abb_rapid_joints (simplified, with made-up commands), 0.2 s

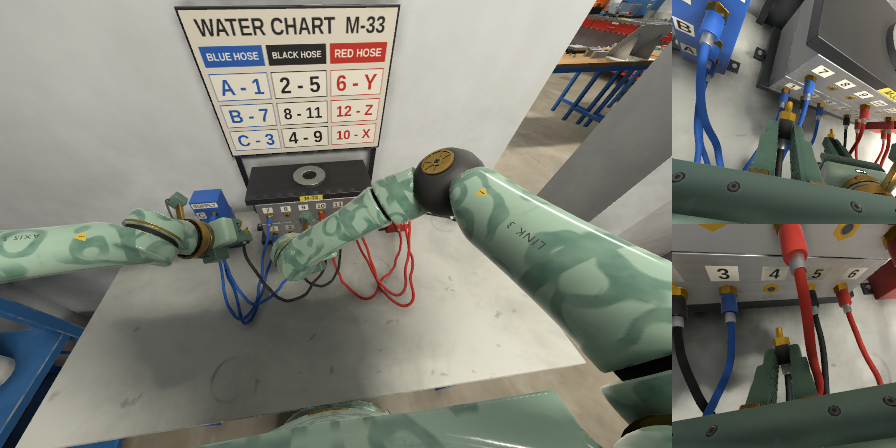R joints 92 -5 -127 85 82 -93 128, 501 -20 54, 56 -29 -77, 1 -93 36, 14. L joints 94 56 -110 125 55 -56 112, 485 170 163, 57 -31 -76, 1 -92 38, 14. Torso joints 366. Base. Camera 135 -9 580, 66 -8 -75, -12 -99 0
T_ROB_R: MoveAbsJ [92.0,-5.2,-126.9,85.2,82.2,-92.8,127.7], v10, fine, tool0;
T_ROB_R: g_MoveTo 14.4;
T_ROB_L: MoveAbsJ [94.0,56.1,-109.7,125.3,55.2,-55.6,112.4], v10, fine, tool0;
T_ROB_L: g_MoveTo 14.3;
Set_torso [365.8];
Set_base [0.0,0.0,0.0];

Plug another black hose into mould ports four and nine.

T_ROB_R: MoveAbsJ [91.7,-5.6,-126.9,83.6,82.2,-92.8,126.7], v40, fine, tool0;
T_ROB_R: g_MoveTo 0.1;
T_ROB_L: MoveAbsJ [94.1,56.2,-109.8,125.3,55.3,-55.4,112.2], v10, fine, tool0;
T_ROB_L: g_MoveTo 0.3;
